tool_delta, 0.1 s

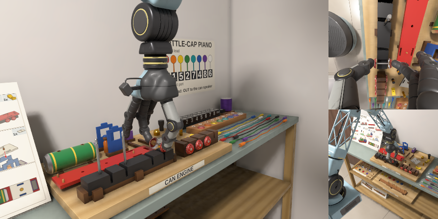R -29 177 546, -5 100 5, -68 -7 73, 45, tips 0 -36 175, 30 97 176, 0 33 177, -30 97 176. Camera 280, -1 19 98, 100 6 0

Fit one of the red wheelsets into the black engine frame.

R500500506500500500485t500523493i500500500m500464487r500500500
